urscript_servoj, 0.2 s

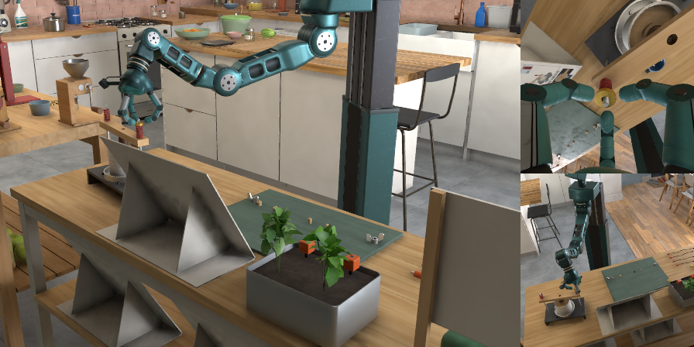R joints -8 66 62 24 -94 151, 676 131 244, -1 1 -100, -69 -72 0, 35, tips 0 -27 136, 22 13 136, -22 13 136. Torso joints 636. Base. Camera 778 1880 713, -24 -91 -34, -97 26 0
servoj([-0.1399, 1.1491, 1.0775, 0.4224, -1.6408, 2.6379])
rq_move(195)
set_thumb([0.000, -0.027, 0.136])
set_index([0.022, 0.013, 0.136])
set_middle([-0.022, 0.013, 0.136])
set_torso([0.636])
set_base([0.000, 0.000, 0.0000])

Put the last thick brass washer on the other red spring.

servoj([-0.1404, 1.1486, 1.0841, 0.4210, -1.6428, 2.6384])
rq_move(192)
set_thumb([0.000, -0.027, 0.137])
set_index([0.023, 0.013, 0.137])
set_middle([-0.023, 0.013, 0.137])
set_base([0.000, 0.000, 0.0002])
